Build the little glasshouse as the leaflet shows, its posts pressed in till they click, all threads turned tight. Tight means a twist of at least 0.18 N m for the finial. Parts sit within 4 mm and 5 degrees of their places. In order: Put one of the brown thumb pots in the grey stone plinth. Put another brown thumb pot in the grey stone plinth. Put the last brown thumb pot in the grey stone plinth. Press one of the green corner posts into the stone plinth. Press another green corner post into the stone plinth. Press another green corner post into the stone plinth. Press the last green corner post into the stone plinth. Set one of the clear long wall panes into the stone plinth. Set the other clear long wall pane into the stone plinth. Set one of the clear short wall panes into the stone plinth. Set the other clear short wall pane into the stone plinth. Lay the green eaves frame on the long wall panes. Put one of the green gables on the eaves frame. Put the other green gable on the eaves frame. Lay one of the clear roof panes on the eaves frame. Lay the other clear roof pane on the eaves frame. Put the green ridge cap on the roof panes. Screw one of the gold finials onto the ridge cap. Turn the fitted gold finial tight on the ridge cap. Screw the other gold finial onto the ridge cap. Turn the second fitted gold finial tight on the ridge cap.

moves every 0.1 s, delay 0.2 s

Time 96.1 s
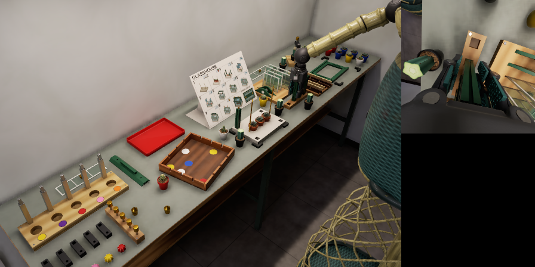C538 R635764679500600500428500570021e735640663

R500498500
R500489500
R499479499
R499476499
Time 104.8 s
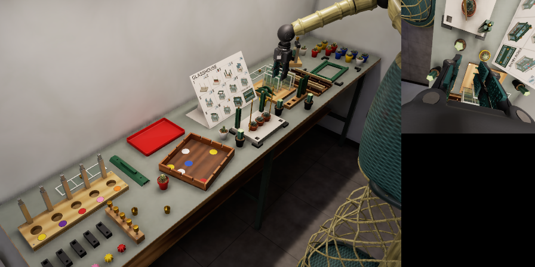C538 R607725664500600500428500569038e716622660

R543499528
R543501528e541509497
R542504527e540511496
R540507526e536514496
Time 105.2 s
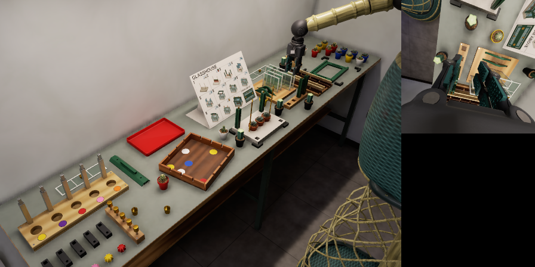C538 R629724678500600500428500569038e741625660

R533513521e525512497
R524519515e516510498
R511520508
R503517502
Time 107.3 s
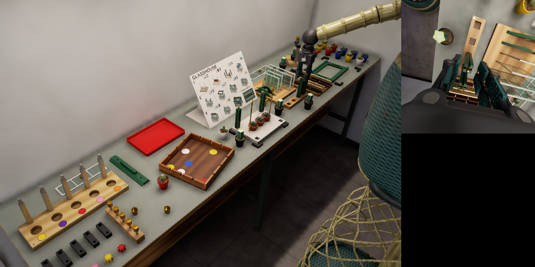C538 R644744688500600500428500569038e750635660

R500530498e493511503
R500520499e496509502
R500510500e498505501
hold
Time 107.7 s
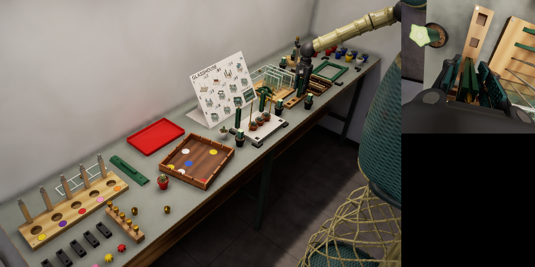C538 R645762688500600500428500569038e743641662

hold
R500499499500500500462
R500499499
hold
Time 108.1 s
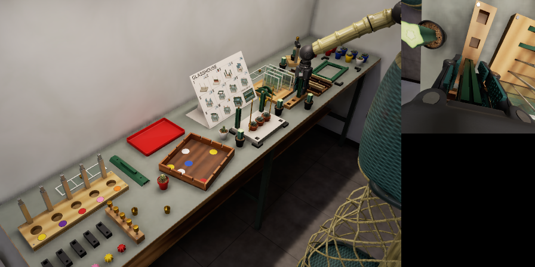C538 R645764688500600500428500569038e743642662

hold
R499497499
R499489499
R500480500
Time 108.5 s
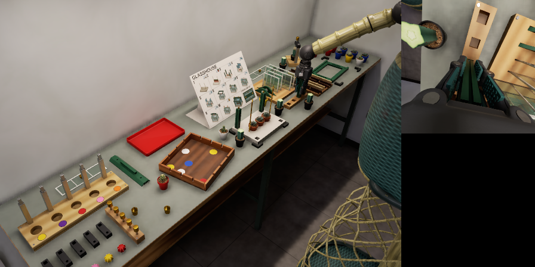C538 R645764688500600500428500569019e743641662

R500476500
R500478499
R500487499
hold
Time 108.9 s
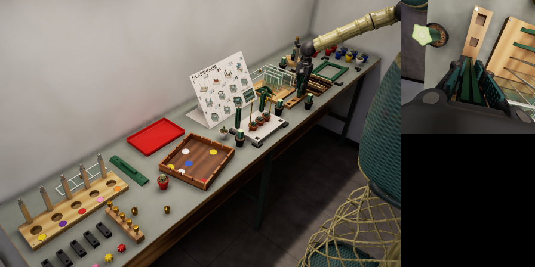C538 R645757688500600500428500569019e746639661

hold
R499499499
hold
hold
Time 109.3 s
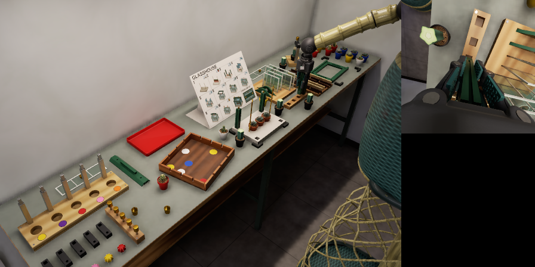C538 R645754688500600500428500569019e746637661

hold
R500499499
hold
hold
R499489498e505500499
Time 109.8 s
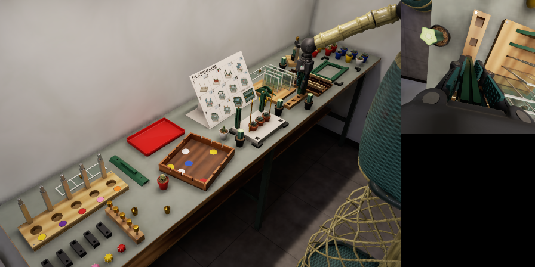C538 R645753688500600500428500569019e746637661

R498478497
R496467494
R492459489
R487456482e504484496
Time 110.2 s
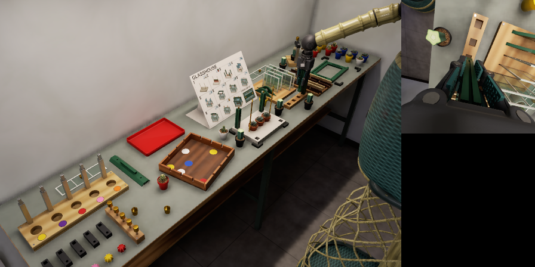C538 R644745687500600500428500569019e749635660

R482457476e499484497
R478463470e489485499
R474470466
R472476463
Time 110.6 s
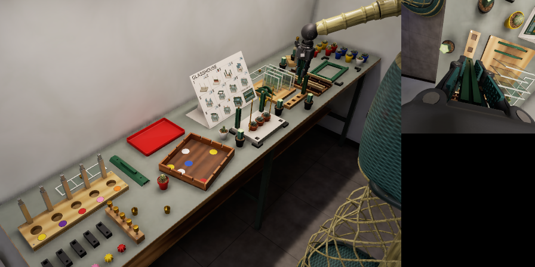C538 R637727677500600500428500569019e748628659

R470479460e476483500
R470484459e473487501
R470488459e469486500
R469492458e468488500
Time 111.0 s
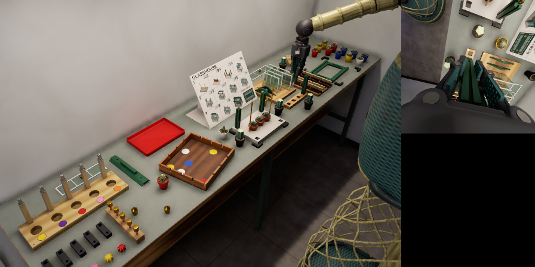C538 R624718660500600501428500569019e738620659

R469494458e465489499
R469495457e463489498
R469496458e461488496
R469498458e460492496
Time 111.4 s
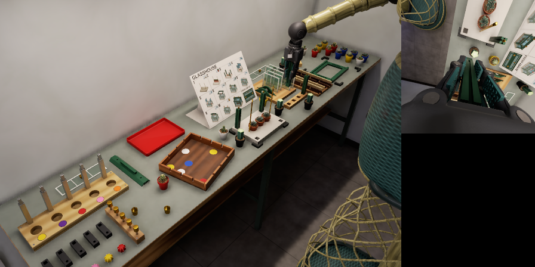C538 R611716642500600500428500569019e722615658

R468500458e458493495
R469502458e457493493
R469504458e456495491
R470506458e455498490
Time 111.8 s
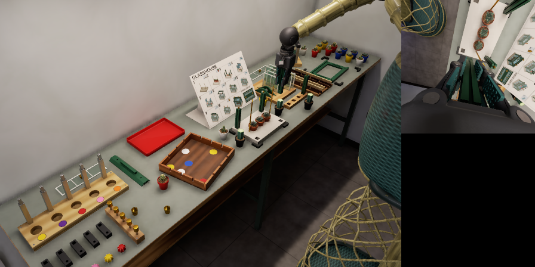C538 R597716624500600500428500570019e703611656

R470508458e455500489
R470512459e455502488
R471517461e454506487
R473523464e456510487
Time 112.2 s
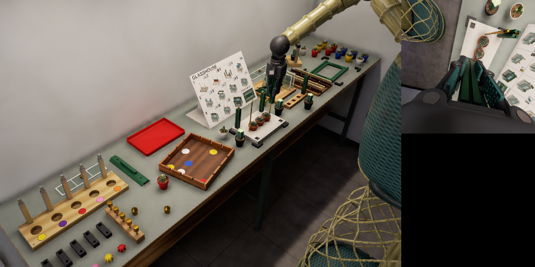C538 R583720605500600500428500569019e682611651

R475530466e456514486
R480536473e461519488
R484541480e467523491
R491540488e476524495
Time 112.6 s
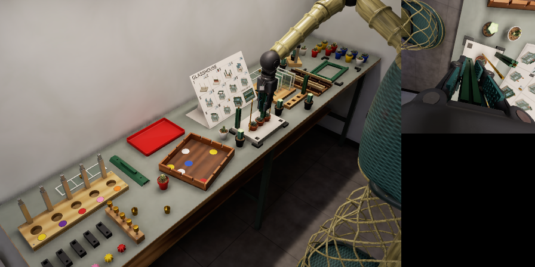C538 R572733591501600500428500569019e663616645

R496535495e484520497
R499527498e490517499
R500519499
R500510501
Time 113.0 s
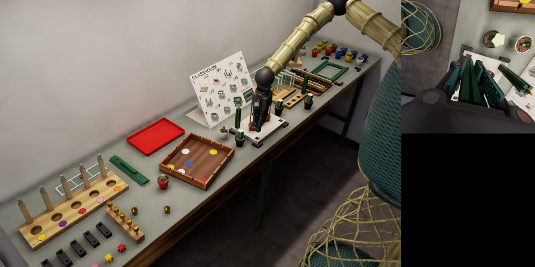C538 R570747587500600500428500569019e655624643

hold
hold
hold
hold
hold
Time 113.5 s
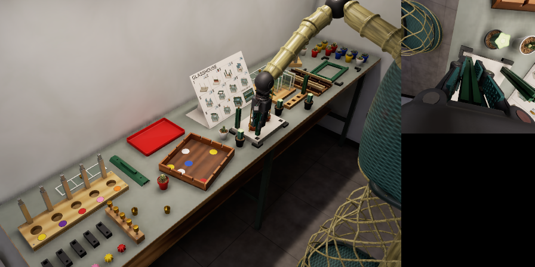C538 R570751587500600500428500569019e654627643

R501500500
R501500501
hold
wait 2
R500507500
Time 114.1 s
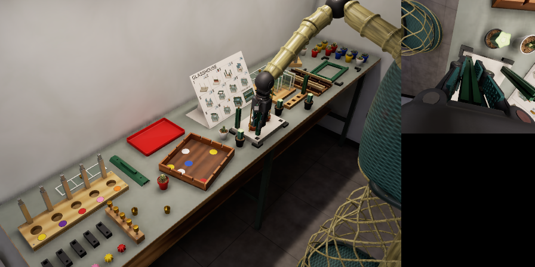C538 R570751588500600500428500569019e654627643

R500515500501501499500
R500518500e495512500
R500517500e497512501
R501516500
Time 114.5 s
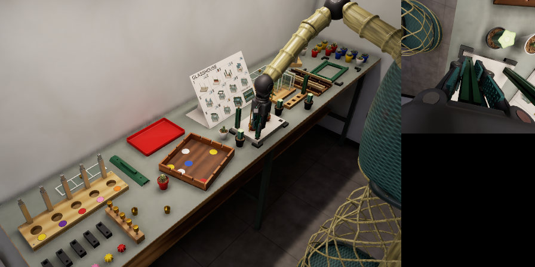C538 R570756588501600501429500570019e652630643

R500513500
R500507500
hold
hold
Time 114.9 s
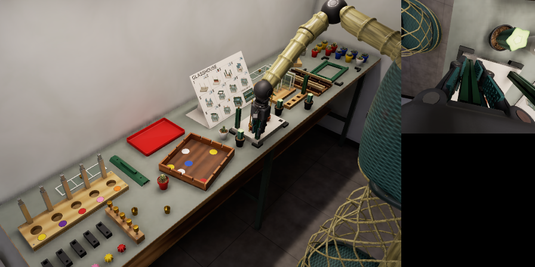C538 R570762588501600501429500570019e650634642

R500505499
R500511499
R500515500
R500519500e497515501
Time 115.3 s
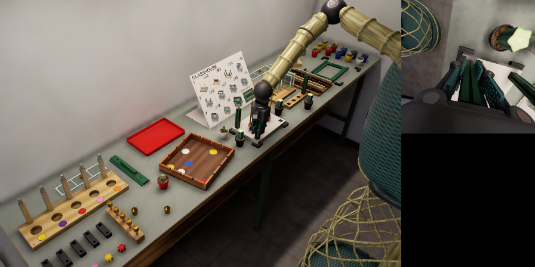C538 R570763588501600501429500570020e649634642

R500519500
hold
hold
hold
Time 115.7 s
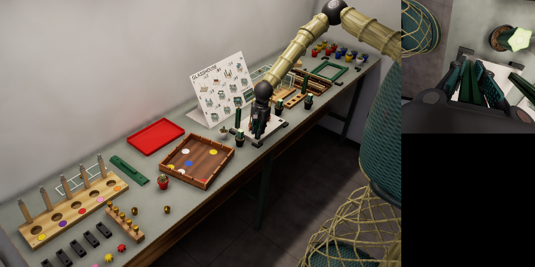C538 R570763588500600500429500570020e650635643

R501513500
R501507500
R501501500
R500496500
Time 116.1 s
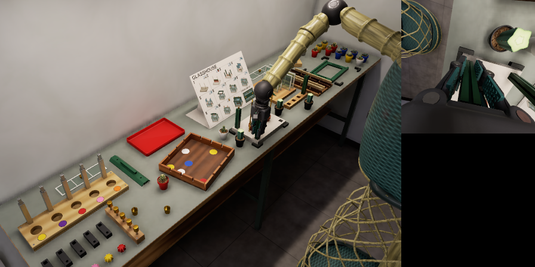C538 R570763588499600499429500570019e651635643

R500495500
hold
hold
R500496500500500500512
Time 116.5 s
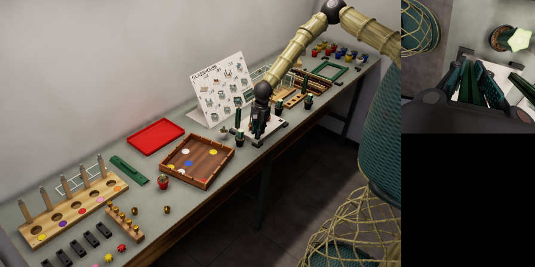C538 R570763588501600500429500570019e650634642

hold
hold
R501500499
hold
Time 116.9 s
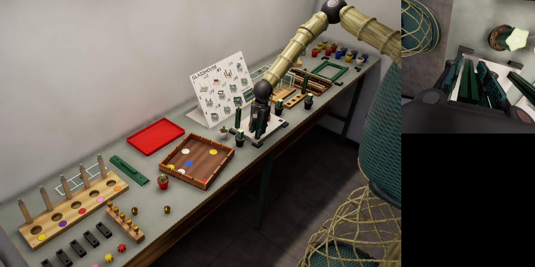C538 R570761588501600500429500570032e650633642

hold
hold
R500490500e503496501
R500479500e507490502
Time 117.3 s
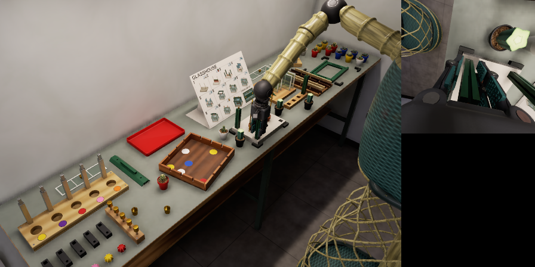C538 R570762588501600500429500570032e650633642

R500466500e511480502
R501457500500500500506e513474501
R502450501e517471502
R505450505e522472504
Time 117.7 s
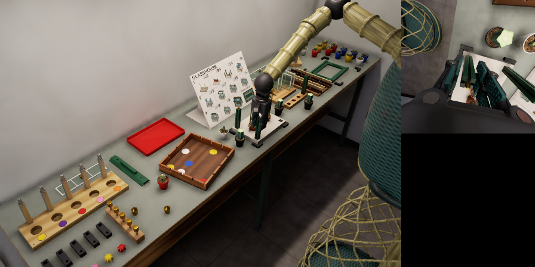C538 R570751588501600501429500570032e653628643

R511454515e530475508
R518461525e537479511
R524468533e544484514
R528475536e547489515
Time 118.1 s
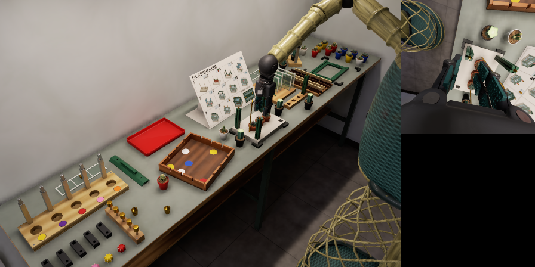C538 R575728594500600501429500570038e668614646

R530481538e548494515
R530485540e548496514
R530489541e546499512
R531491541500500500500e548501511
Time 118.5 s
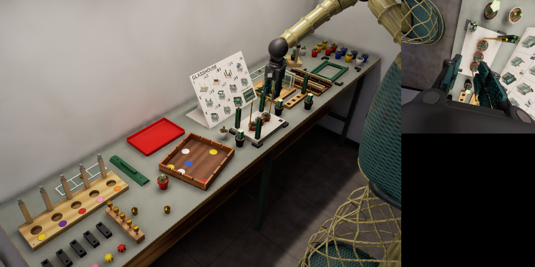C538 R588718611500600500429500570038e689610653

R532493541e547504509
R532494542e545505507
R532496542e544507506
R531497541e542508505
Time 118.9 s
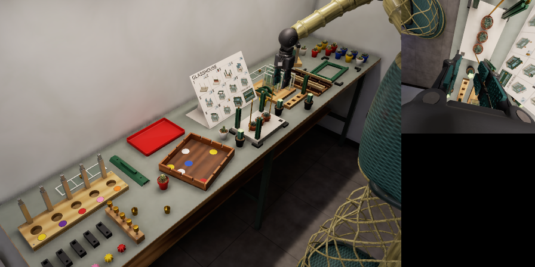C538 R602715630500600500429500570038e710612657

R531498542e541508503
R531499542e540510502
R532499541e538510500
R532500541e536510499
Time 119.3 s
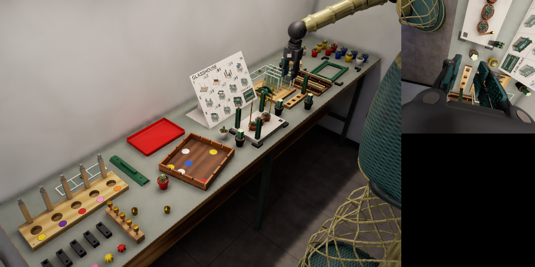C538 R616714648500600500429500570038e729616658

R531501541500499500500e534512499
R531502541e532512498
R531504541e530511497
R531505541e527513497
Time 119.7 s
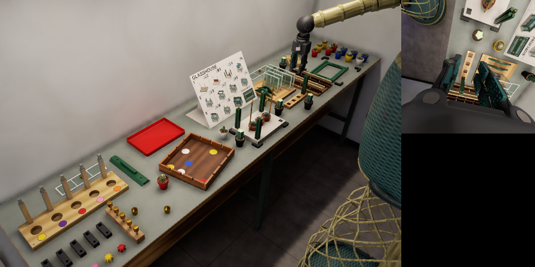C538 R630714667499600499428500569038e745621658

R531507541e525513497
R531511541e521515498
R529517539
R527522535
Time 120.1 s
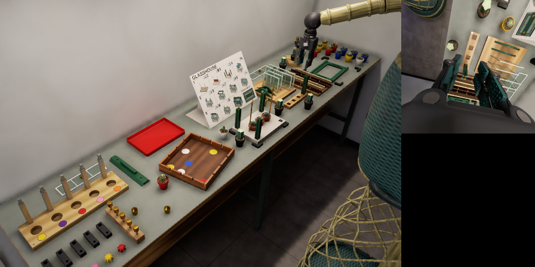C538 R644718685499600499428500569038e757628656

R519526525
R511528515
R505525506e497511503
R501519501
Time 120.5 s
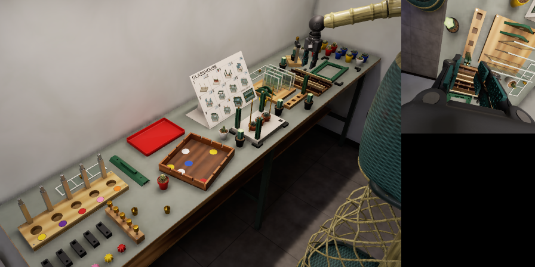C538 R653729697500600499428500569038e760632657

R500510499
hold
hold
R499499499
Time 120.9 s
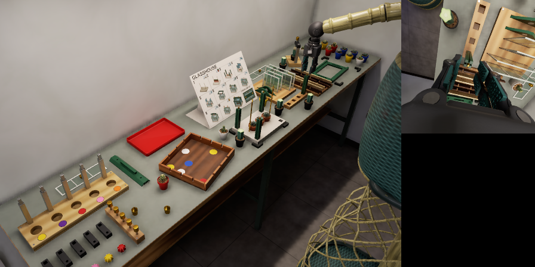C538 R654735698500600500428500569038e759635657

hold
hold
R500509500
R500521500501500500500
R499535499
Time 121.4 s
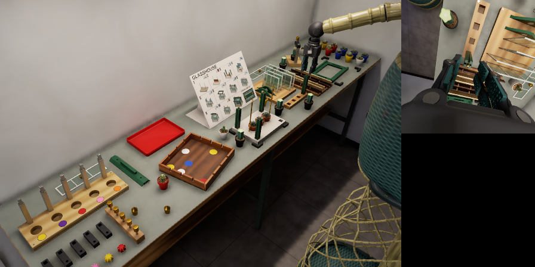C538 R654735698500600500428500569038e759634657

R499544499e486512506
R500544500e486514506
R500538500e488513505
R500529499e489510504
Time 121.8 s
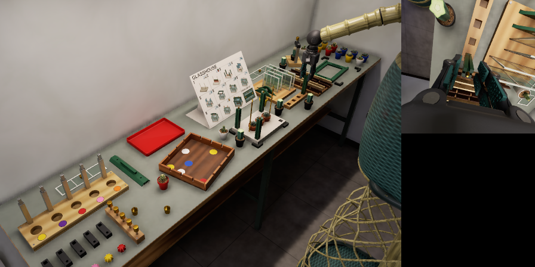C538 R653752698500600500428500569038e753639660

R500520498e494506502
R500509499e497503501
R500502499e500501500
Re500500500
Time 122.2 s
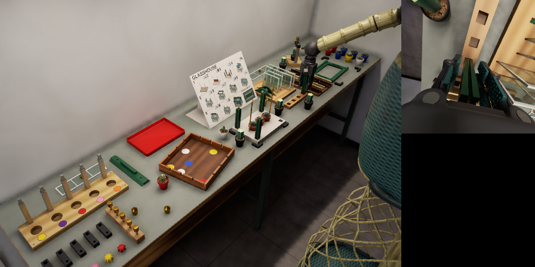C538 R653763698500600500428500569038e749642661

R500499499500500500462
hold
hold
hold
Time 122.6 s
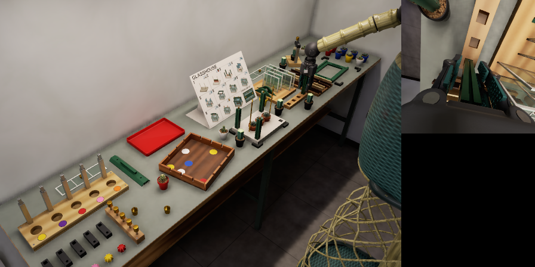C538 R653763698500600500428500569034e749642661

hold
hold
R500498499
R500489499
R499479500
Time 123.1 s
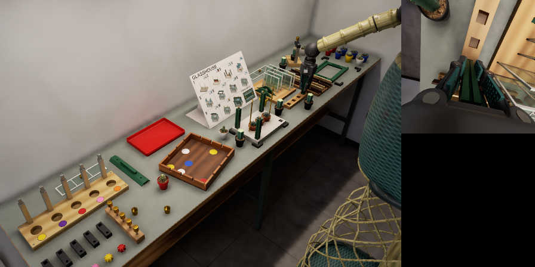C538 R653763698500600500428500569019e749642661

R499476499e509493497
R500478499e507497498
R499486499
R499495500
